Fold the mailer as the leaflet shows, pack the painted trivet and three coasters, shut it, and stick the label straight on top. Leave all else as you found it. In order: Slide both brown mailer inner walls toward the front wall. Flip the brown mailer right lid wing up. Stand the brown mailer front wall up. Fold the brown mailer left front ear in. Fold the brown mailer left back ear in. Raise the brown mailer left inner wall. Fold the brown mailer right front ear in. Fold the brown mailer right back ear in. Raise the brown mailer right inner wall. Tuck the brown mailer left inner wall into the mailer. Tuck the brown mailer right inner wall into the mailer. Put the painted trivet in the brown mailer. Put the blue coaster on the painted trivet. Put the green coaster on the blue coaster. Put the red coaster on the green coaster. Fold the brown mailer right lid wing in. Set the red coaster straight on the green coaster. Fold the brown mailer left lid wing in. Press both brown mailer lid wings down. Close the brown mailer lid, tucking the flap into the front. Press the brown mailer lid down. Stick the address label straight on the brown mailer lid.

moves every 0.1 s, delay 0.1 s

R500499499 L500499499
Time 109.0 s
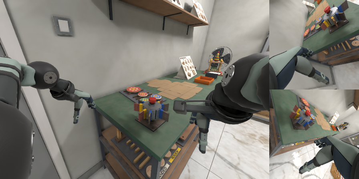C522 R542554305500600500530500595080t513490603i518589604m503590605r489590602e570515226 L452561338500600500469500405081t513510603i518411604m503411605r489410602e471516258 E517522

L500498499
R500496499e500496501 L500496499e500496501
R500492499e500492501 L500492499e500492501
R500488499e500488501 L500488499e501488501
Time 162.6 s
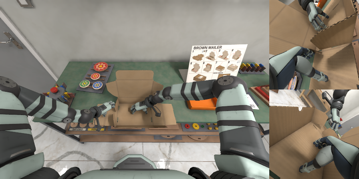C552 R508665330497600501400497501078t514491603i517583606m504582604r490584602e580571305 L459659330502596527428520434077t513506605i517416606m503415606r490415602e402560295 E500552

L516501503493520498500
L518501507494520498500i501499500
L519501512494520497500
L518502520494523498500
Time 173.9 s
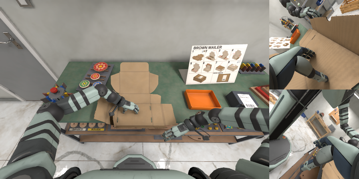C552 R554664289473596491409472471077t512494605i518585606m504585605r490585602e616569273 L493664329504600501400504501078t513506604i518416605m504416605r489415602e412602297 E500552

R499499500 Lt500497501
hold
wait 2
L499506499t500497501
L499509499
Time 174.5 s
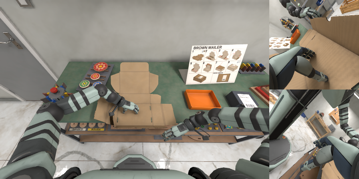C552 R553664289473596491409472471077t512494605i518585606m504585605r490585602e616569273 L493664329504600501400504501078t513506604i518416605m503416606r489415602e412602297 E500552

L498511499m498498500
L498512499m498497500
L497513499t500496501
L497514499t500495501
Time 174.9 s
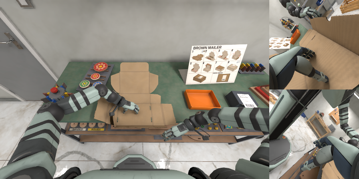C552 R553664290473596491409472471077t512494605i518585606m504585605r490585602e616569273 L493664330504600501400504501078t513508604i518416605m503417605r489415602e413602297 E500552

Lm498495501
Lt500493501
Lt500493502m498494501
Lt500492502
Lm498494501
R499497508500505498500 Lt499492502m498493501
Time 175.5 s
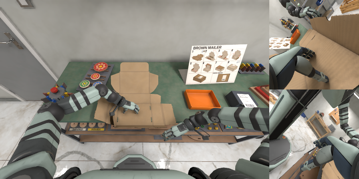C552 R553664290473596491409472471077t512494605i518585606m504585605r490585602e616569274 L493664330504600501400504501078t513508604i518416605m504417605r489415602e413602298 E500552

R499491520501514495500e508500485
R497488529502520493500 Lt499491501
R494488532502521493500 L497514498m497493501
R489492532501517494500 Lt499491501
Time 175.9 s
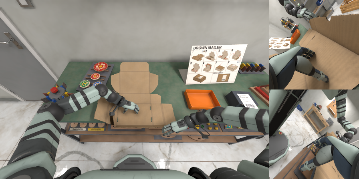C552 R553661297478597496403478487077t512494605i518585606m504585605r490585602e618568269 L493664330504600501400504501078t513507604i518416605m504417605r489415602e413602298 E500552

R486496530 Lm497493501
R484499526
R483501523r499501500 Lt500490502m498493501
R481501521
